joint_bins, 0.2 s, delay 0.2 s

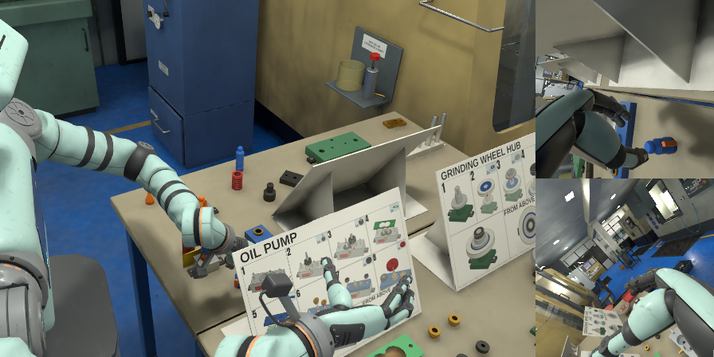R joints -3 76 31 123 83 -42 118, 455 -360 1326, 58 81 -7, 81 -59 -7, 81, tips 13 -10 103, 18 89 104, 3 90 105. L joints 54 26 -65 105 55 -118 93, 458 49 946, 11 37 -92, -96 29 0, 42, tips 13 -12 104, 20 -67 105, 6 -66 105. Torso joints 338. Base. Camera 148 -716 1788, 34 74 -59, 92 -38 6

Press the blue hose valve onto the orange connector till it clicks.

128 128 128 128 128 128 127 255 128 128 128 128 128 128 128 128 128 128 128 128 128 128 128 128 132 128 128 128 128 128 128 128 128 128 128 128 128 128
